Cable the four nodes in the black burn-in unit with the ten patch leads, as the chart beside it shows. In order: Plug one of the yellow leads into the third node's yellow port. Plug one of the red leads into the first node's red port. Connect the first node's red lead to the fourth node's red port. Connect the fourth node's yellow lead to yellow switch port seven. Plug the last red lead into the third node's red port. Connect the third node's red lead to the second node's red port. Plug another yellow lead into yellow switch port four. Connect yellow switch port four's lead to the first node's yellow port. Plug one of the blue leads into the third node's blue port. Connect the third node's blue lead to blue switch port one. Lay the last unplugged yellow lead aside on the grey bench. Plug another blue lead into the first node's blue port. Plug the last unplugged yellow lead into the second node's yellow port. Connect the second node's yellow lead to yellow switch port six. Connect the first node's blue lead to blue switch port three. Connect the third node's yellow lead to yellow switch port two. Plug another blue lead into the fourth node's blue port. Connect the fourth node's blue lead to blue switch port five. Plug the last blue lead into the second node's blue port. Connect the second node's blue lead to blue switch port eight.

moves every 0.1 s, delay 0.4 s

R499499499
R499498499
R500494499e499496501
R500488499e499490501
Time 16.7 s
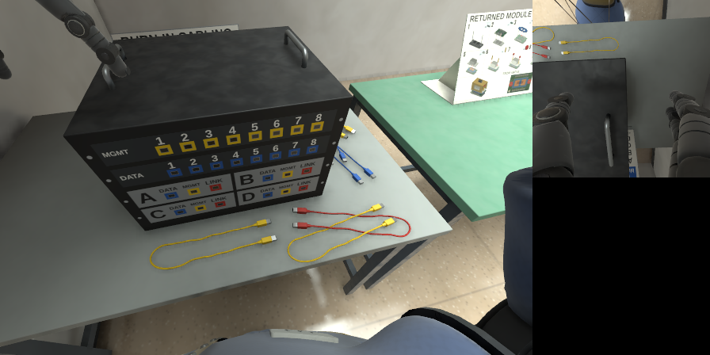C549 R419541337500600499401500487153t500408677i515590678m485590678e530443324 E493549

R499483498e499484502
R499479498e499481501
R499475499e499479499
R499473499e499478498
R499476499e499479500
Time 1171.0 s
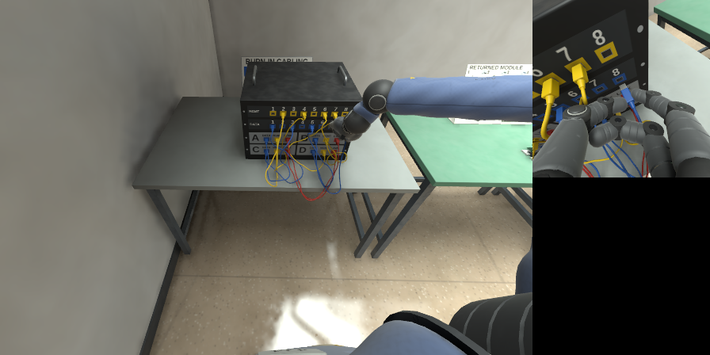C546 R577644447512568573586530458000t500499670i515524677m485476620e660548336 E486546

hold
R499498501
hold
hold
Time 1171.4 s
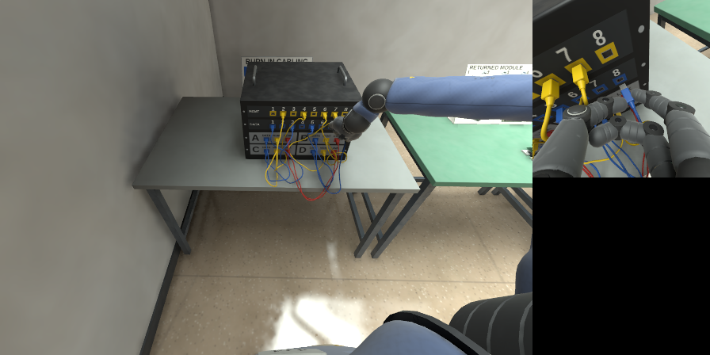C546 R577644449512569572586529458000t500499670i515524677m485476620e660548337 E486546

hold
R500498501
R500499502
R500499502500501501500
R499498501501501501500
R499498501
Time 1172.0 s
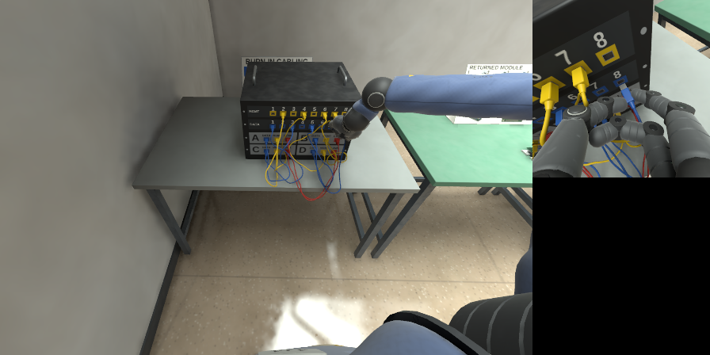C546 R577644449512569572586529458000t500499670i515524677m485476620e659548338 E486546

hold
R499498501499500501500
R499498501499500502500
R500497500500501503500
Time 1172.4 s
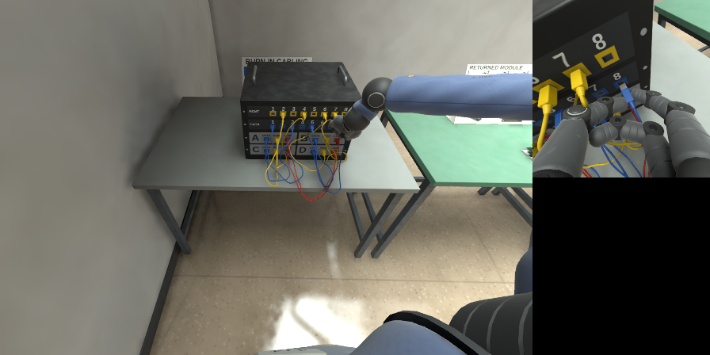C546 R577644450512568572586530458000t500499670i515525677m485476620e659548337 E486546

R500497500
R499498501500500499500
R498499501500500497500
R498499501499500496500
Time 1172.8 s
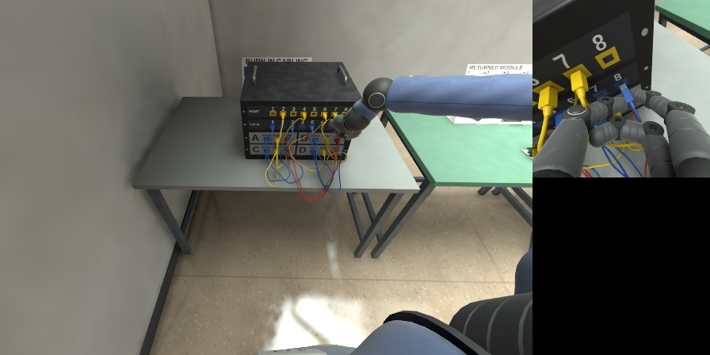C546 R577645451510569572585531458000t500499670i515525677m485476620e660548337 E486546

R498498501499500496500
R499498501500500497500
hold
R500498500500501501500
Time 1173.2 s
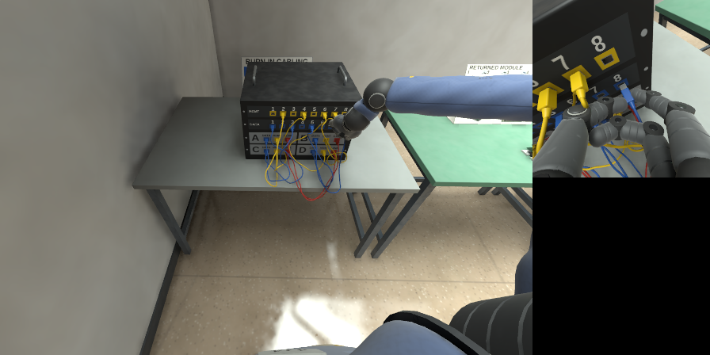C546 R577645451511568572585531458000t500499670i515525677m485476620e659548338 E486546

R499497500500501503500
R499497501
R500497501499500502500
hold
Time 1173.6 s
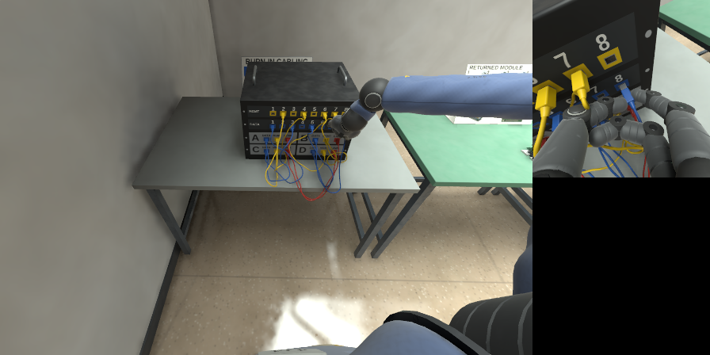C546 R577645452513568572587527458000t500499670i515525677m485476620e658548339 E486546

hold
hold
hold
R499498501
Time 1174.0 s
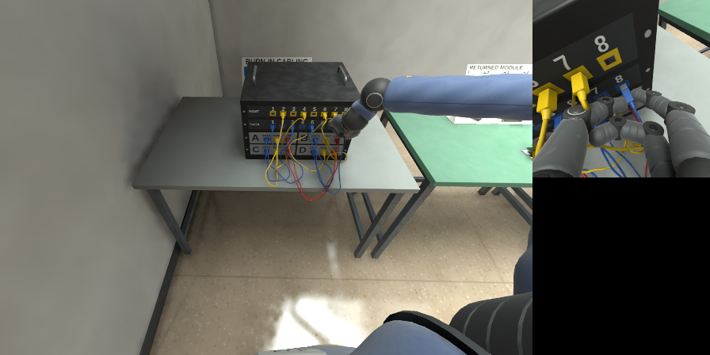C546 R577645452512568572586530458000t500499670i515525677m485476620e659548338 E486546

hold
R500497502
R500497502500500501500
R500498502500501502500
R500498501500501503500
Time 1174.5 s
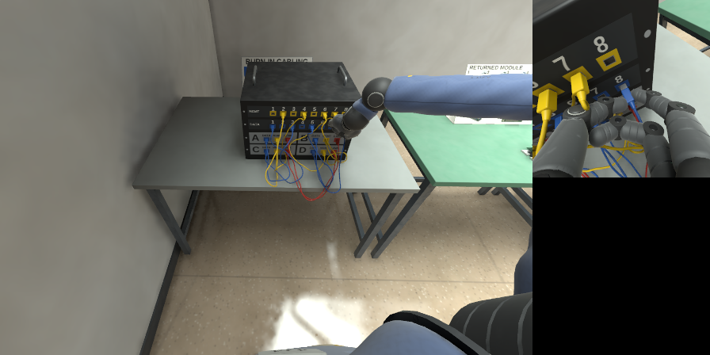C546 R577645452511568572586530458000t500499669i515525677m485476620e659548338 E486546

R500497502
hold
R499498502500500498500
R499498502500500495500
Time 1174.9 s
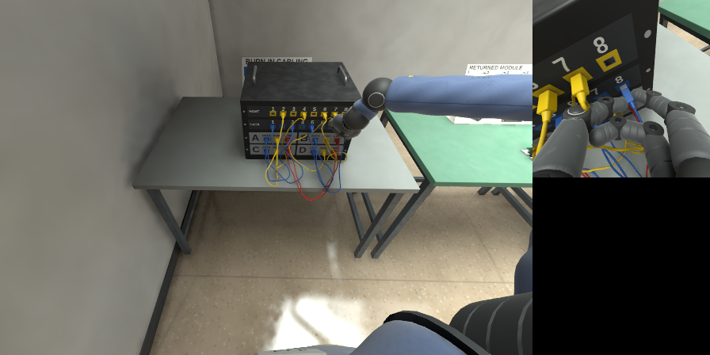C546 R577645453510568572585531458000t500499669i515525677m485476620e659549338 E486546

R499498502500500497500
R499498502500500501500
hold
R500497501
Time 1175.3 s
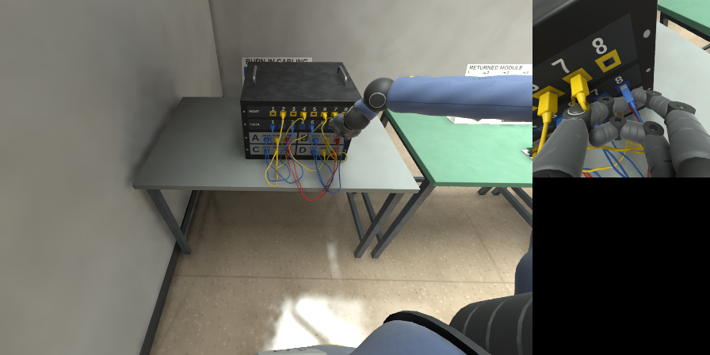C546 R577645453510568572585532458000t500499669i515525677m485476620e659549338 E486546

hold
hold
hold
R499498503
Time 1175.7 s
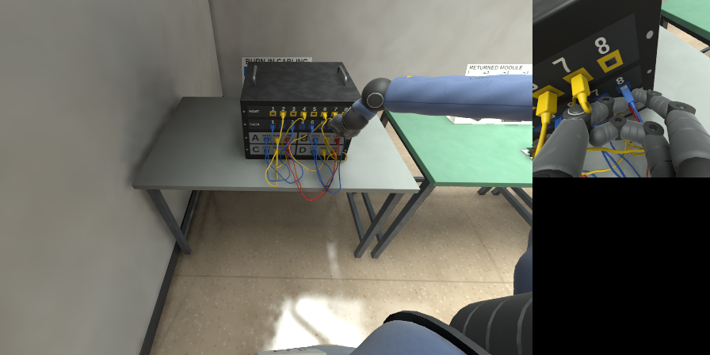C546 R577645453511568573586530458000t500499669i515525677m485476620e659549338 E486546

R499498505
R499497505
hold
hold
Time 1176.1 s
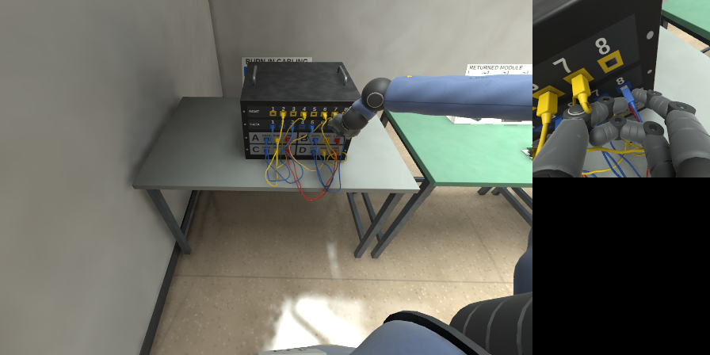C546 R577645454511568573586530458000t500499669i515525677m485476620e659549338 E486546

R500498505
R499498507500500501500
hold
hold
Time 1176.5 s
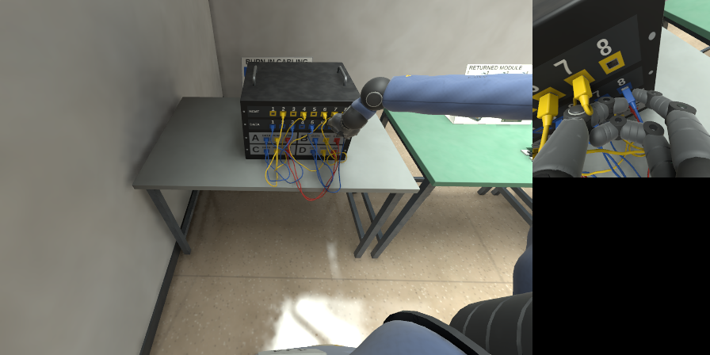C546 R576645454511568572586530458000t500500669i515526677m485476620e658549339 E486546

hold
R500497504500500500500
R499497506
R499497507
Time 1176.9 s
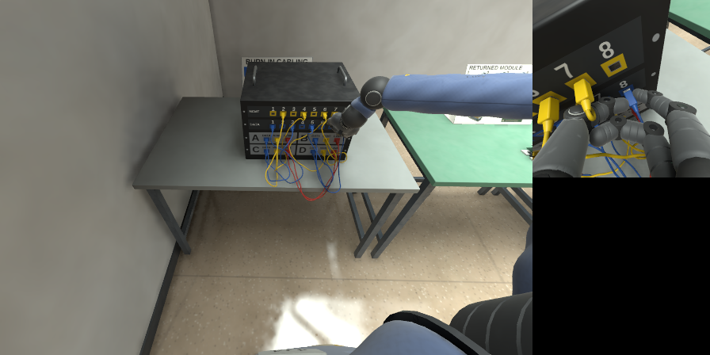C546 R576645456511568572585531458000t500501668i515527677m485476620e658549340 E486546

hold
hold
R500498503t500495499
R500498504t500489501
R500498505t500489501
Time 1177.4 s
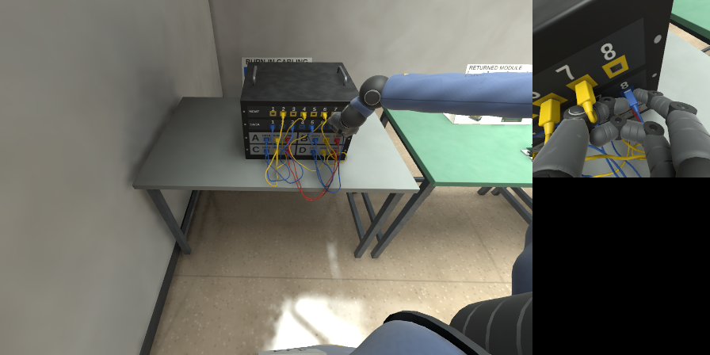C546 R576645457511568572585531458000t500502668i515528677m485476620e657549341 E486546

R497496506t500491500
Rt500499497
Rt500507495
Rt500516491
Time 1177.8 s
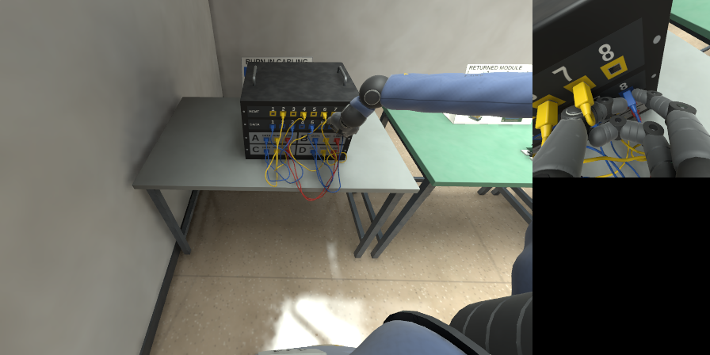C546 R577645457512569572585530457000t500496667i515525676m485475619e657549341 E486546

R496495506t500515494
Rt500517493
R498496501t500517493
R498497495t500518491
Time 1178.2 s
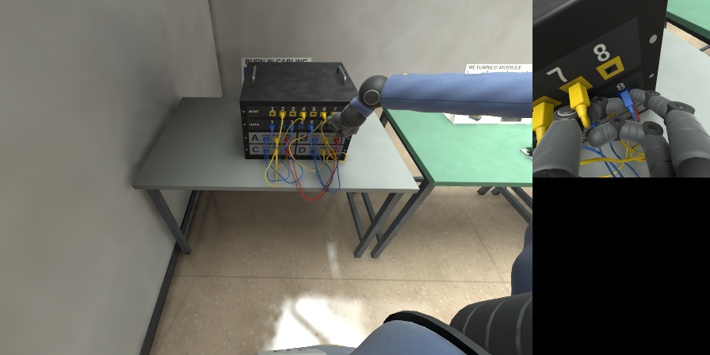C546 R577645457512569572585531456000t500493665i515522676m485475619e656549341 E486546

R499498493t500517490
Rt500515490
Rt500511492
Rt500508494
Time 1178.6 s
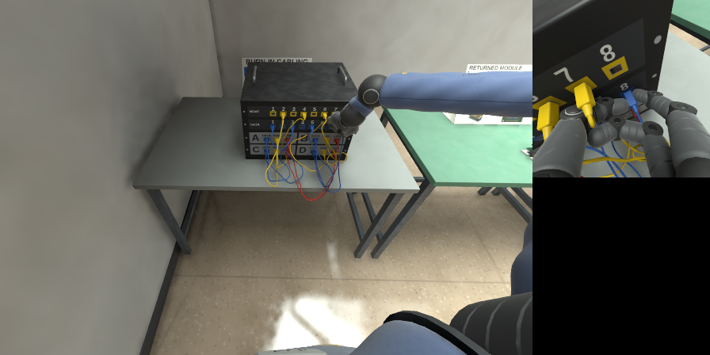C546 R576645457512569572585531456000t500501665i515527677m485475619e657549341 E486546

Rt500505495
Rt500503496
R498497499
R498497501
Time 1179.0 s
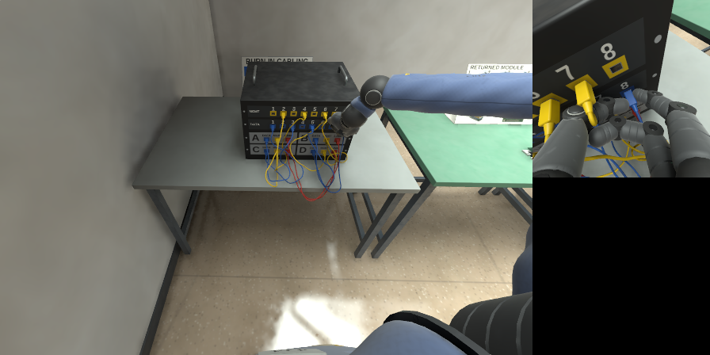C546 R576645455511568572585531458000t500501667i515527678m485476619e658549339 E486546

hold
hold
Rt500485504i500503500
Rt500489500i500506501
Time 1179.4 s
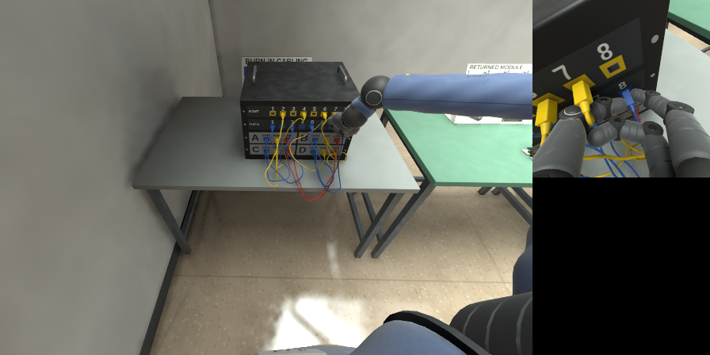C546 R576645456511568572585531458000t500497667i515524677m485475619e658549339 E486546

Rt500489500i500508501
Rt500489499i500506501
Rt500489499i500501500
Rt500489499i500497500
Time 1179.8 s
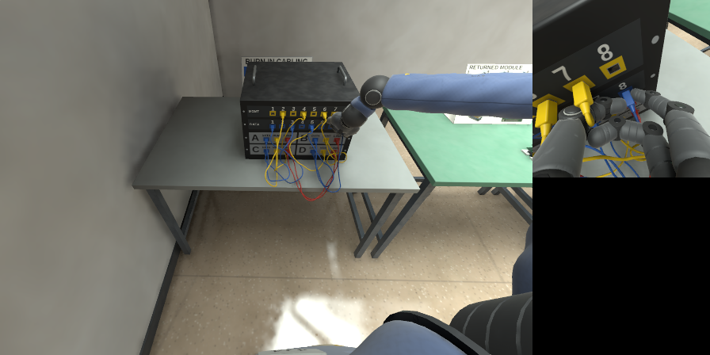C546 R576645456511568572585530458000t500495667i515524677m485475619e657549340 E486546

Ri500495499
Rt500494501i500496500
Rt500497503
Rt500501504i500499500
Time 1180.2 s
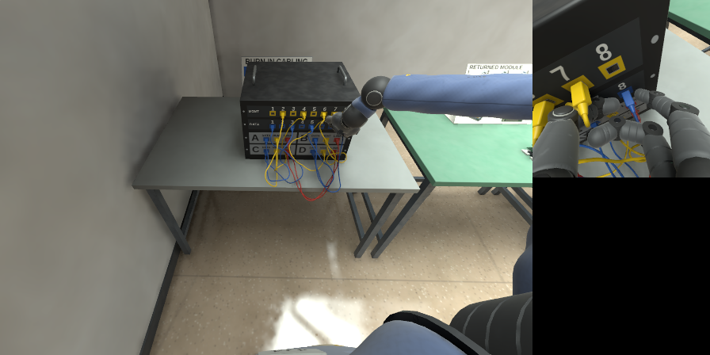C546 R577645456511568572585531458000t500485665i515531678m485475619e658549339 E486546

Rt500503505
Rt500504504
R498497499t500503503i500498499
R498498494t500500501i500496499
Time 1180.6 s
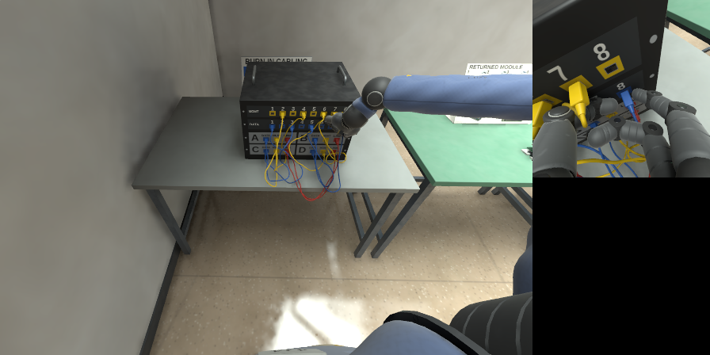C546 R577645456510568572586531459000t500484664i515527678m485475619e658549339 E486546

R499499488500502499500t500497498i500494498
R499499487501504498500t500491499i500492498
R498498491502504497500t500496499i500492498
R498498495503504497500t500499501
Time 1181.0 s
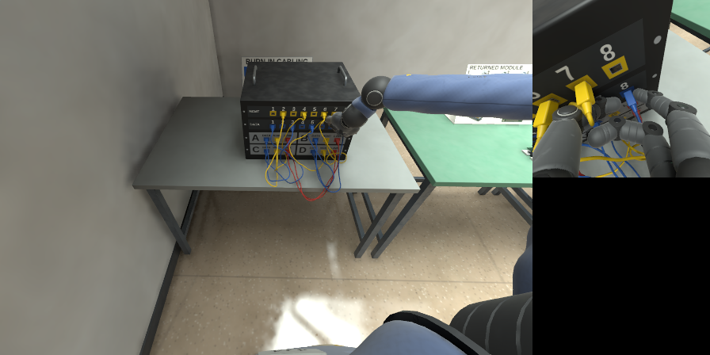C546 R576644456510568573586531459000t500488668i515528678m485475619e658549339 E486546

R498499496503505498500i500496499
R498499496503505498500t500501501i500499500
R498498497503505497500t500500501i500502501
R499498497503505497500i500505501e488499513
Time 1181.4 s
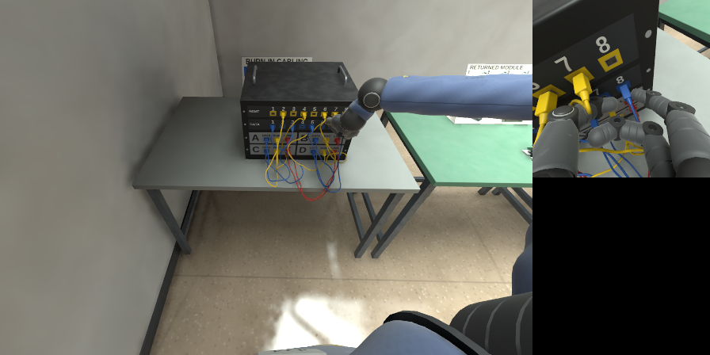C546 R576645452515567573585530456000t500483668i515524677m485475619e657549340 E486546

R499498497503504497500
Ri500502500
Rt500501499
hold
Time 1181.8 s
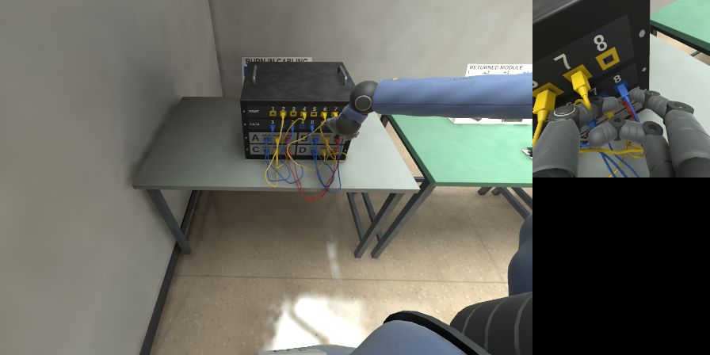C546 R577645452522563575582529452000t500484669i515523677m485475619e653549344 E486546

hold
R498497489
R497495477
R497493468
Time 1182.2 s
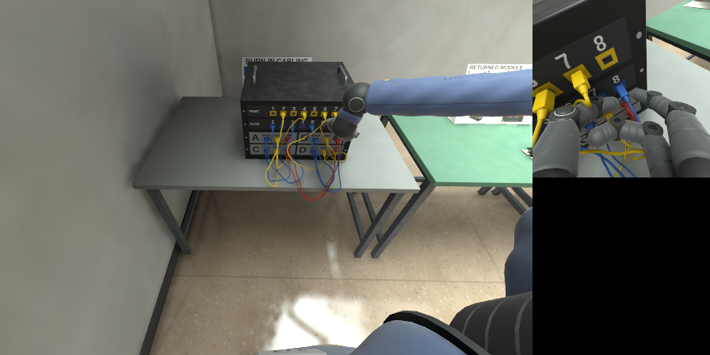C546 R577644451526560575582528450000t500484670i515527678m485475619e651549346 E486546

R497490463
R492484464500501501500e501494499
R486477470500501501500e491479507
R480471482500501501500e482467514
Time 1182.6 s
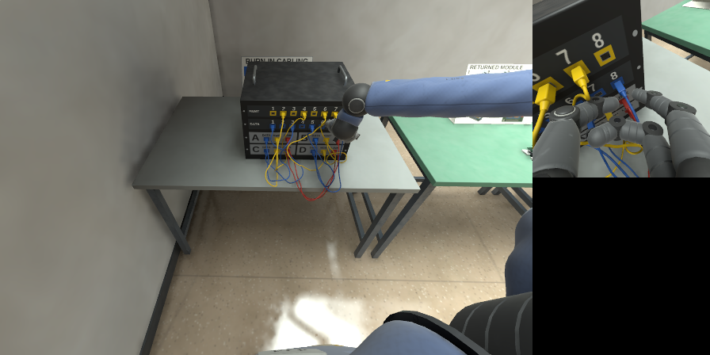C546 R577644447526561575582528450000t500485669i515527678m485475619e652549346 E486546

R477467492500501501500e476457516
R474467500500501502500e472453516
R474469508500502502500e472460515
R476479518e476480515
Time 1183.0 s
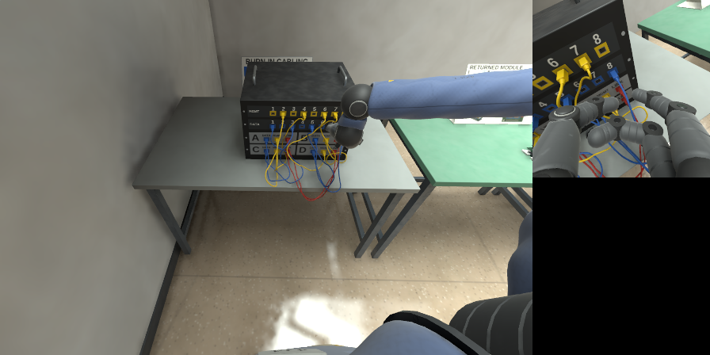C546 R573638433524560576581530450000t500485669i515527678m485475619e651545346 E486546

R478489527e481494514
R482497531e484502513
R486503529500500500500e488504510
R491506521
